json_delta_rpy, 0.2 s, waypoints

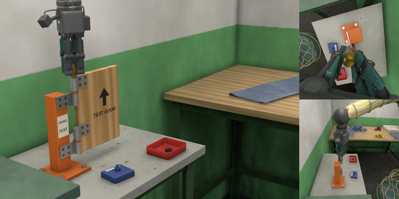R 815 125 296, 0 0 -100, 89 -45 0, 23. Camera -120 894 555, 63 -72 -28, -76 -65 -1

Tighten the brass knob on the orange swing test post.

{"arm": {"position": {"x": -0.6, "y": 1.1, "z": 0.8}, "rotation": {"roll": 0.0, "pitch": 0.0, "yaw": 0.3}, "grip": 0.33}}
